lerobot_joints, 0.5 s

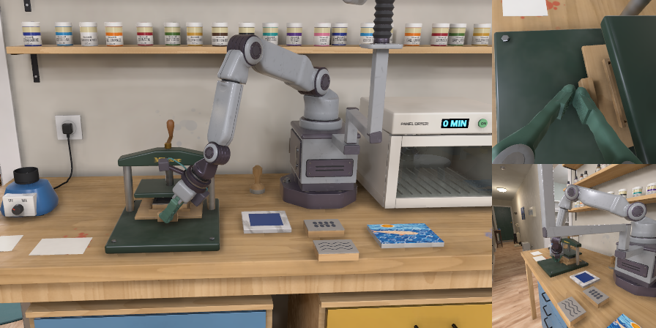R joints -45 67 96 90 -35 -28, 429 248 49, 58 -24 -78, -38 -92 1, 0. Camera 302 1317 491, -6 -96 -28, -100 6 0
{"j1.pos": -44.8, "j2.pos": 67.1, "j3.pos": 96.4, "j4.pos": 89.5, "j5.pos": -35.4, "j6.pos": -27.6, "grip.pos": 0}

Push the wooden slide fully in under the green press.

{"j1.pos": -52.1, "j2.pos": 60.3, "j3.pos": 91.9, "j4.pos": 110.6, "j5.pos": -40.7, "j6.pos": -45.2, "grip.pos": 40}
